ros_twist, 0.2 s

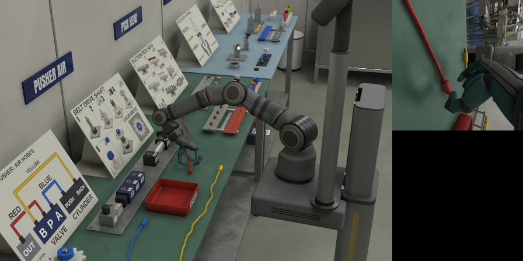R 461 -8 26, -17 53 -83, -92 -39 -6, 15, tips 14 20 91, 14 58 92, 5 37 62. Camera -166 1662 1058, 30 -84 -44, -94 -33 -2

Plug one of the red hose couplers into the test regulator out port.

twist: {linear: {x: 0.002, y: 0.003, z: -0.070}, angular: {x: 0.00, y: 0.00, z: 0.00}}
gripper: {position: 0.015}
thumb: {thumb_x: 0.000, thumb_y: 0.000, thumb_z: 0.000}
index: {index_x: 0.000, index_y: 0.000, index_z: 0.000}
middle: {middle_x: 0.000, middle_y: 0.000, middle_z: 0.000}
